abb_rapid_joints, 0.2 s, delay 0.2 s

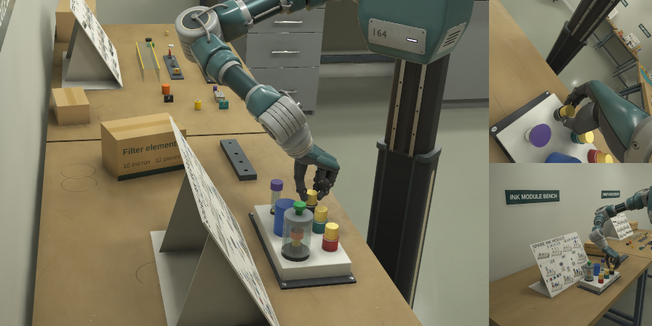R joints 65 35 -98 106 -79 75 85, 314 -33 86, 1 0 -100, -95 32 -1, 18, tips 15 30 124, 24 63 125, 6 63 125, -10 42 57, -22 41 51. Torso joints 839. Base. Camera 1503 671 803, -72 -54 -43, -61 79 5
MoveAbsJ [64.9,34.8,-98.0,105.8,-79.0,75.3,84.5], vmax, fine, tool0;
g_MoveTo 18.1;
Set_thumb [15.5,30.1,123.8];
Set_index [24.3,63.1,125.0];
Set_middle [6.5,63.4,125.5];
Set_ring [-10.1,41.9,56.6];
Set_little [-21.6,41.4,51.0];
Set_torso [839.2];
Set_base [0.0,0.0,0.0];

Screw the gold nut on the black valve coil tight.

MoveAbsJ [57.7,50.6,-94.8,119.2,-96.7,46.6,132.5], vmax, fine, tool0;
g_MoveTo 3.7;
Set_thumb [16.1,33.7,122.8];
Set_index [23.7,61.5,124.0];
Set_middle [6.1,61.6,125.1];
Set_ring [-10.2,42.5,55.9];
Set_little [-20.9,40.6,51.6];
Set_base [0.0,-0.1,0.0];
